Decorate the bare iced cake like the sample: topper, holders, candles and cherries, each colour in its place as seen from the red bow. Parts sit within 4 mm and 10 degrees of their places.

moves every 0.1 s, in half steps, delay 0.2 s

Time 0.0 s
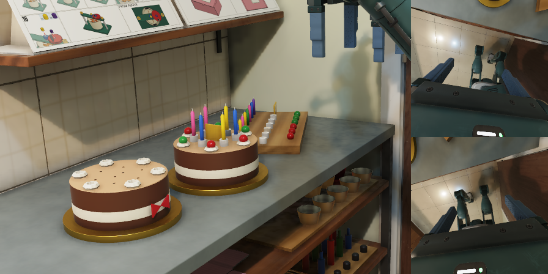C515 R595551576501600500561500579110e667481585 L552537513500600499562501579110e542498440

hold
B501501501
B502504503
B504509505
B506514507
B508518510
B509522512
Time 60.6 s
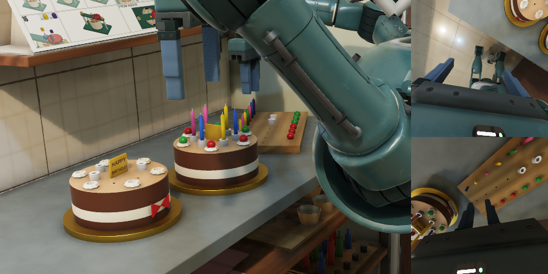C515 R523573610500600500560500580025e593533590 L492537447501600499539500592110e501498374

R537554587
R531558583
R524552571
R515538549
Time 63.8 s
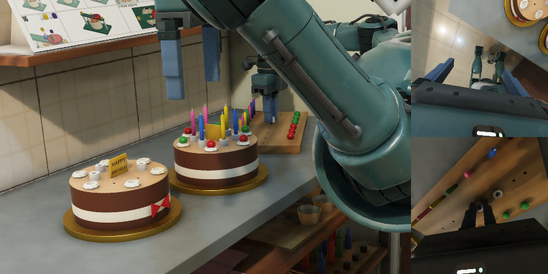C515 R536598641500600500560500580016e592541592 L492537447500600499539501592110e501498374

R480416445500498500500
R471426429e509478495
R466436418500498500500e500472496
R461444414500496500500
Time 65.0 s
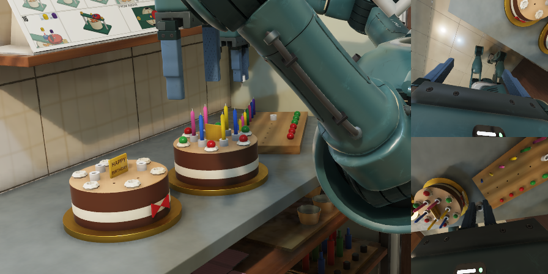C515 R514561593500600500555500583016e587527588 L492537447500600499539501592110e501498375

R446486406498496501500e448470478
R444490407498496501500
R443494406500496500500
R443498406500496500500
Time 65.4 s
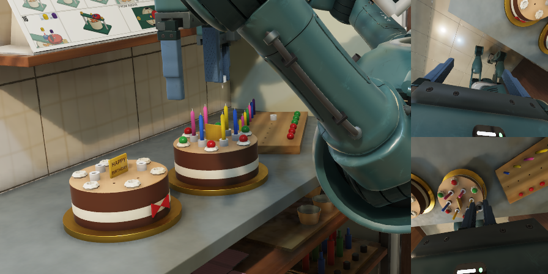C515 R502558573500600500552500585016e576520584 L492537447500600499539501592110e501498375

R442504408498494501500e435478462
R442508408e434480456
R442512408500496500500e432486452
R441516409500496500500e430494449
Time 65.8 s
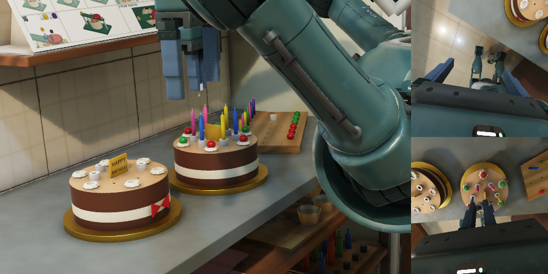C515 R489558553500600500549500587016e561515577 L492537447500600499539501592110e501498374

R439520410498496501500e431498446
R440524412499496503500
R442530413501496502500
R443534415500496500500
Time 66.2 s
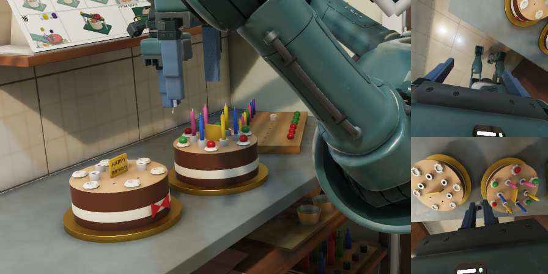C515 R476562533501600500547500588016e546513565 L492537447500600499539501592110e501498375

R442538415500496500500e437520429
R442540415499496503500e442520424
R445544418e446528424
R449546425500498500500e453536425
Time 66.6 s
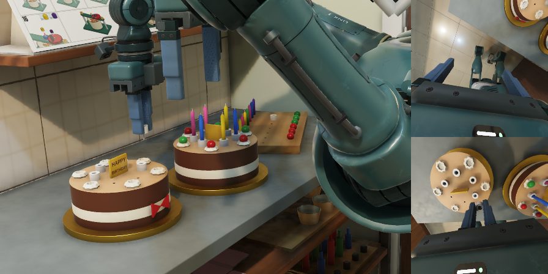C515 R464569514501600500544499590016e531516551 L492537447500600499539501592110e501498374

R461536444500498500500e465530439
R476524463e481518460
R489512483
R496506493
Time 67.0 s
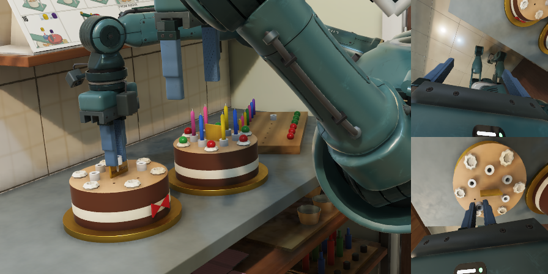C515 R454578500501600500543500590016e521523535 L492537447500600499539501592110e501498375

hold
hold
hold
R498506501
R497514499500498500500
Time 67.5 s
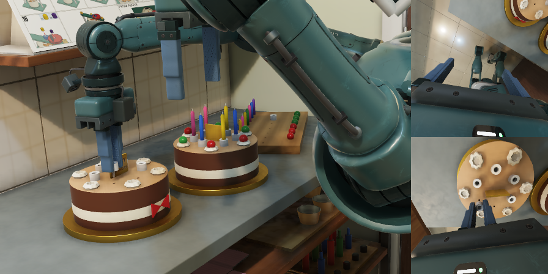C515 R453579498500600500543500590016e520524532 L492537447500600499539501592110e501498375

R497520499
R500520500
R501518502
R500516500
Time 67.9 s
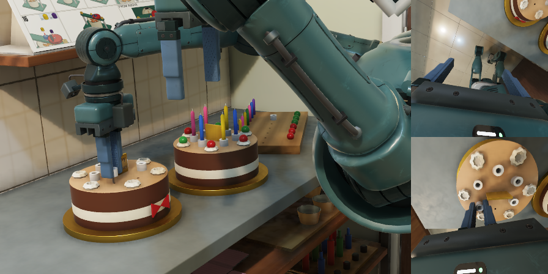C515 R452582498500600500542500591016e519526532 L492537447501600499539501592110e501498374

R500510500
R500504500
hold
hold
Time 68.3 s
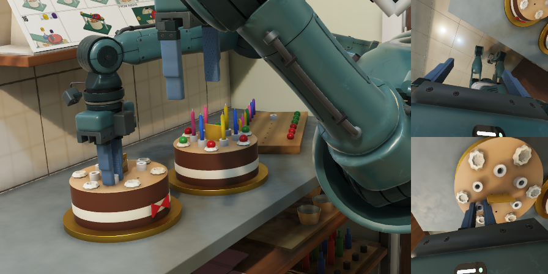C515 R453585498500600500542500591016e519527533 L492537447500600499539501592110e501498374

R500500500500500500510
R500500500500500500509
hold
hold
R500488500
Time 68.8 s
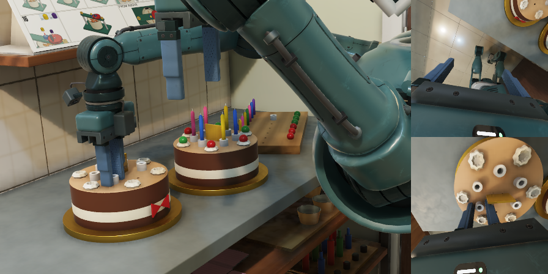C515 R453585498500600500542500591025e519527533 L492537447500600499539501592110e501498374

R503470501
R514448513
R529432534
R545430555e543450559
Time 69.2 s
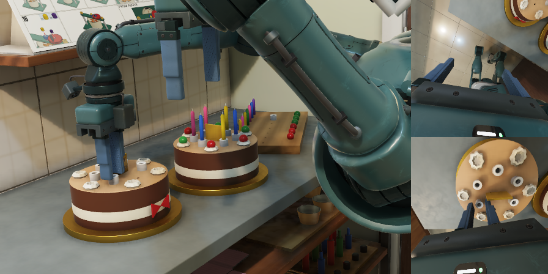C515 R453581498500600500542500591025e519526533 L492537447501600499539501592110e501498374

R556440572e555452573
R561454581e561464581
R562466587500500500500e564478582
R563474589501498502500e567486580
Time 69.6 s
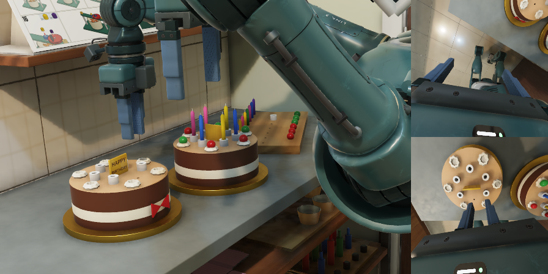C515 R463567511500600500542500591025e528516545 L492537447501600499539500592110e501498374

R562480592501496502500e569492574
R560484593501496502500e571498569
R560490595503496501500e572506564
R559494598503494501500e575512560
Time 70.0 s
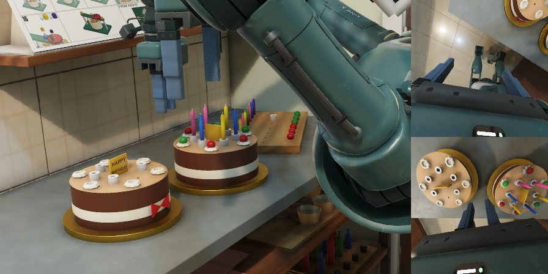C515 R477561531498600500540501592025e543513563 L492537447501600499539500592110e501498374

R556498597501494502500e575516555
R554502598502496504500e576520550
R554504598502494504500e573526543
R552508599501494502500e572530539
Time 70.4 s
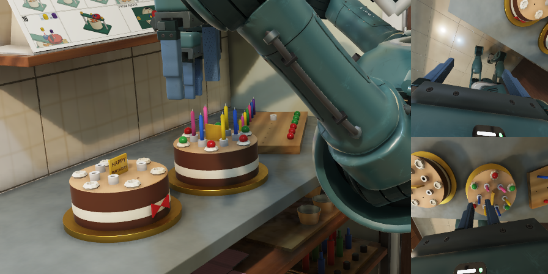C515 R490560552496600501536501593025e560515576 L492537447501600499539500592110e501498374

R551510600501494502500e567532532
R551514600504494503500e567534528
R551518600504494503500e564536523
R548520599502494504500e558538519
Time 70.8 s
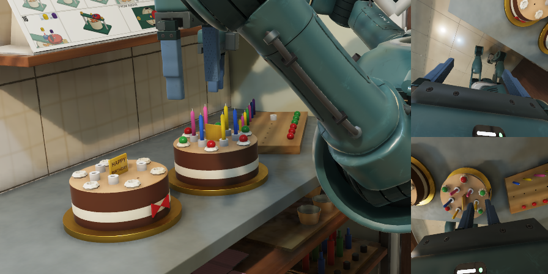C515 R501562574493600502532501595025e576522585 L492537447501600499539500592110e501498374

R546522600502496504500e553536515
R544526599502496504500e549534510
R544528599502494504500e540532508
R544532599502494504500e537528505
